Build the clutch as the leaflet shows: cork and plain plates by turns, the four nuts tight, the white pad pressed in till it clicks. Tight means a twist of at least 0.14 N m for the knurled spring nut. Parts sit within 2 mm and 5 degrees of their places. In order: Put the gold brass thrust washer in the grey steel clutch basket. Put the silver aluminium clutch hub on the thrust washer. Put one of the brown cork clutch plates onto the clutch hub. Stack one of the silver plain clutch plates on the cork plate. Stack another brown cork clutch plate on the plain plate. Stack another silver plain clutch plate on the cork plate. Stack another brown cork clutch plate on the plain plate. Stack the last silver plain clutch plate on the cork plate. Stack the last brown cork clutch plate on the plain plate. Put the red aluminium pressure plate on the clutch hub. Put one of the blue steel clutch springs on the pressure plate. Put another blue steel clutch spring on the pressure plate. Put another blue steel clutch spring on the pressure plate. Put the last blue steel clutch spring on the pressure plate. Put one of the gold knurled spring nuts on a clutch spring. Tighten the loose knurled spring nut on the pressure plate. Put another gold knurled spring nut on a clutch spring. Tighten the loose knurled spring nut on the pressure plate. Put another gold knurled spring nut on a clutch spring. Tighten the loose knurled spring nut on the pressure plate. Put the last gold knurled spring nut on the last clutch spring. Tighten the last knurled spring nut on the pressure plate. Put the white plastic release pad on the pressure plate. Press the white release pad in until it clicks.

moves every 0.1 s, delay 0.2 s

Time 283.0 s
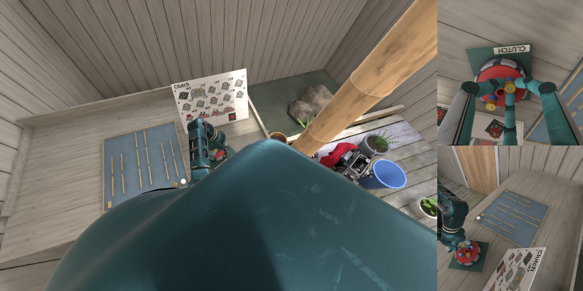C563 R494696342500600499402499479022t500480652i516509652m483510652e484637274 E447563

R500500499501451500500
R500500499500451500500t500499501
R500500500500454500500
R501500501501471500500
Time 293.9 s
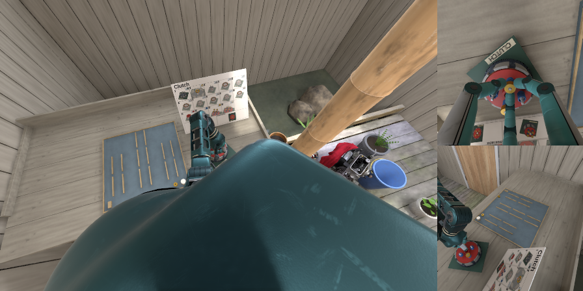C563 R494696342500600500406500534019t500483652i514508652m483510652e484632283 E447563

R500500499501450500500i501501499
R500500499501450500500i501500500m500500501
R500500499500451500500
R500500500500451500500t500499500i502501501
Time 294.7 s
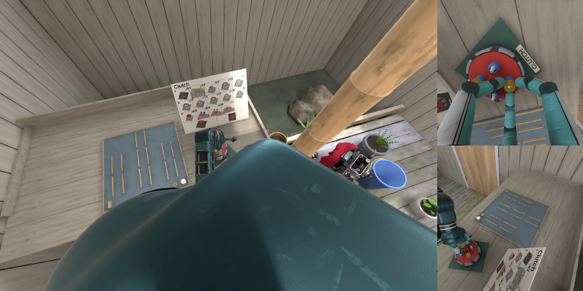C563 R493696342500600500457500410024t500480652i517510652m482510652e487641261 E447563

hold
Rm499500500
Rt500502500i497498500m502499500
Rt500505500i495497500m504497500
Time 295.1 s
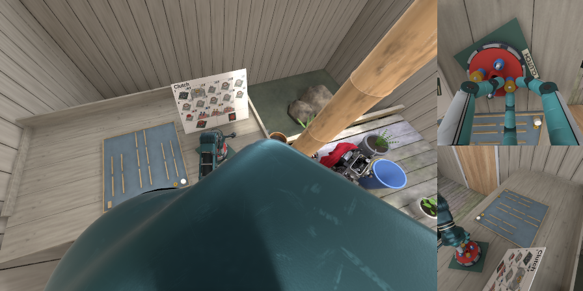C563 R494696342500600500473500404025t500479652i518510653m482510652e488642259 E447563

hold
R500500499500501500500t500505500i495497500m505497500
R500500499500503500500t500503499i495497498m505497498
R500501499500506500500t500511494i485491491m515492491
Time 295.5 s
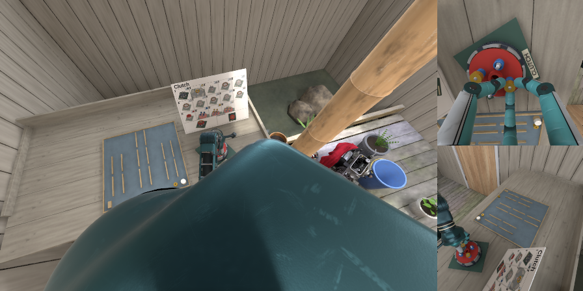C563 R494696342500600500473500404019t500482653i515509653m485509653e488642259 E447563

R500501500500511500500t500519489i476486483m523487484
R500500500499525500500t500522488i474485481m525485482
R500500500499539500500i476486482
R500499501500545500500i477487484
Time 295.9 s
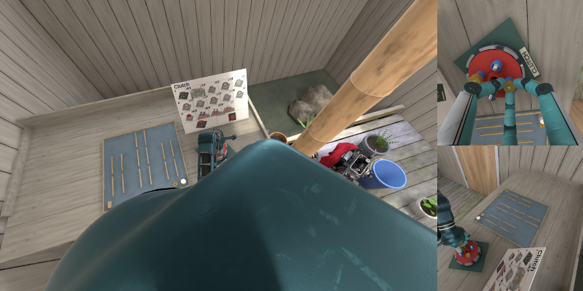C563 R494696341500600500459500409015t500483652i512507652m486508652e488642259 E447563

R500499500500547500500
R500499501500547499500
R500500502500544499500t500521488i480488486m525484482
R501500503500528499500i482489488m525484482
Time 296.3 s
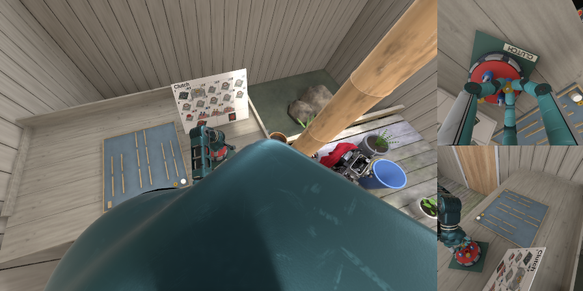C563 R494696341499600500412499453013t500482653i509505650m486508652e485640266 E447563

Ri486492491m526484482
R503499505500502500500t500523487i487492491m525483482
Ri486491490m525483482
R502500504500503500500m525482482
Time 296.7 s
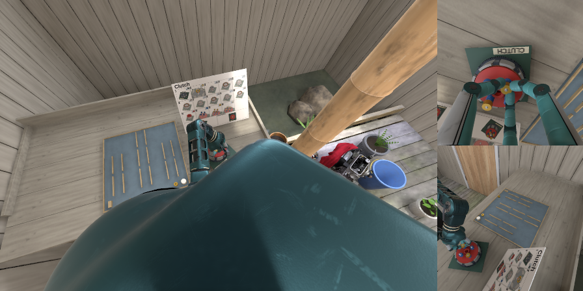C563 R494696341501600500401501484013t500482653i507504650m485508652e484637273 E447563

R501500503501514500500i484490489m525482481
R501500503501523500500t499523487i484490489m525481481
R502500503500518500500t499522487i485490489m525481481
Rm524481482
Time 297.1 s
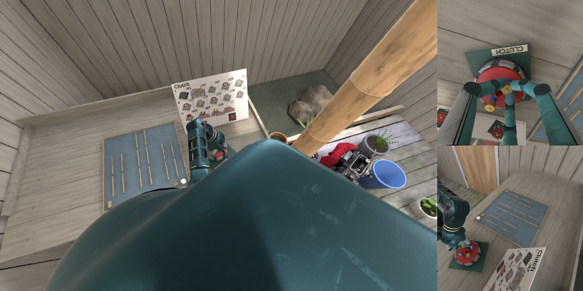C563 R494696341501600500400501498013t500482652i508505650m485508652e484636275 E447563

Rt499523488i485491490m524481482
Rt499523487m524480481
R503499503500502501500t499527484i482489487m527478477
R503499503500510501500t499529482i480488485m529477474
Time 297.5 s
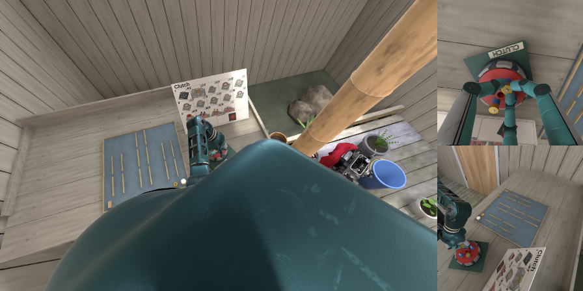C563 R494696341501600500400501509013t500482652i508505650m485508652e484635278 E447563

R503499503501517500500t499529482m530476474
R504499503501513500500t499529482i482488487m530476474
Rt499528482i483489487m530476473
R505499503500502500500t499528483i483489488m530476474
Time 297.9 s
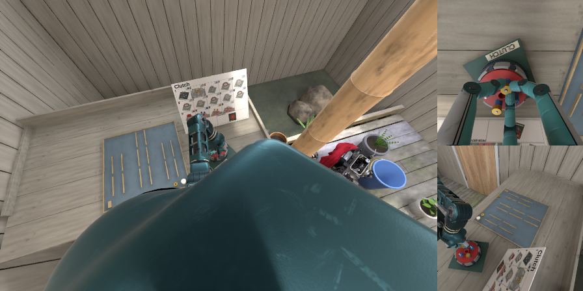C563 R493696341500600500403500524011t500482652i506504649m485508652e484634280 E447563

Rt499528482i484490488m530475473
Rt499528483i484490489m530475473
R502500501500500500500t499528482i485490489m530475473
Rt499528483i485490490m530475473
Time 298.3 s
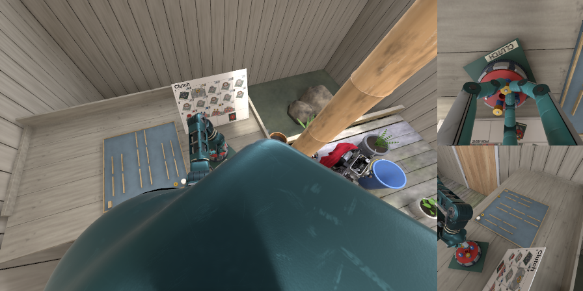C563 R493696341500600499403500525011t500482652i506504649m485508652e484633281 E447563

R502500501t499529482i486491490m529474473
Rt498529482i487491490m529474472
R501500500500500500500t498529482i487491491m529474472
Rt498529482i488492491m529474472
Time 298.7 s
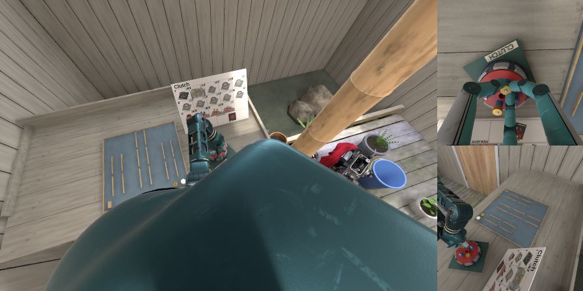C563 R493696341500600499403500525011t500482652i506504649m485508652e483634280 E447563

Rt498529482i488492492m529474473
Rt498529482i489492493m529473473
R500500500500500500500t498529482i489493493m529473473
Rt498529482i489493493m529473472
R501500500t498529481i490493493m529473472
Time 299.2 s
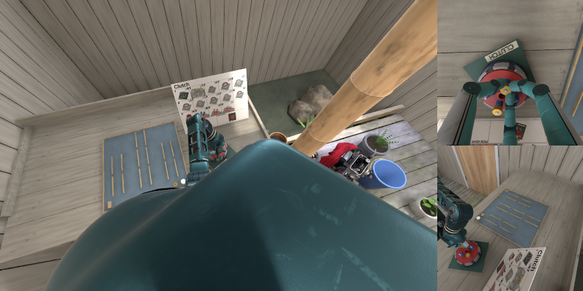C563 R493696341501600499403501525011t500482652i506504649m486508652e483634280 E447563

Rt498529482i490493494m529473472
Rt498529482i491493494m529472472
Rt499517491i495496497m518483487
Rt500502499i499500499m502498499
